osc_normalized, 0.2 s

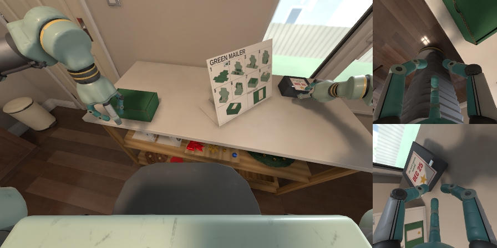R 623 -624 79, 73 -15 -67, -66 14 -74, 29, tips 0 -23 147, 19 11 146, -20 11 147. L 390 249 161, 0 0 -100, 94 -34 0, 38, tips 0 27 147, 23 -13 146, -24 -13 146. Base. Head 0 52. Camera 100 -1 487, 62 0 -79, 0 -100 0

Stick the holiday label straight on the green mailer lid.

[0.114, -0.022, -0.005, 0.000, 0.000, 0.000, 0.59, 0.000, 0.000, 0.000, 0.000, 0.000, 0.000, 0.000, 0.000, 0.000, 0.000, 0.000, 0.000, 0.000, 0.000, 0.000, 0.47, 0.000, 0.000, 0.000, 0.000, 0.000, 0.000, 0.000, 0.000, 0.000, 0.000, 0.000, 0.000, 0.000, 0.000]
